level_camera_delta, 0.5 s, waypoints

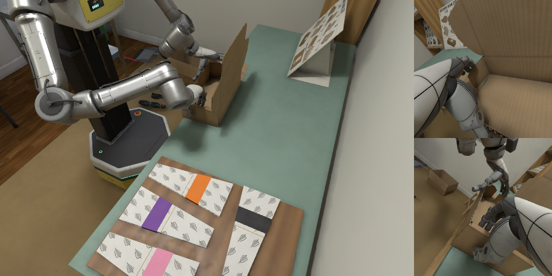R -52 673 727, 8 98 17, 38 -19 90, 44, tips 14 22 133, 25 81 135, 6 82 135, -11 79 131. L 31 673 928, 18 97 -19, -91 9 -40, 104, tips 6 39 114, 25 -142 112, 6 -143 112, -11 -143 108. Base. Camera 1525, 0 76 65, 100 0 0

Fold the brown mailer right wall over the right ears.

R498507494481500508488t500506500i500495500m500494500r500499500 L500507499498500505500t500501499i493512507m501502502r500500500 B500500500
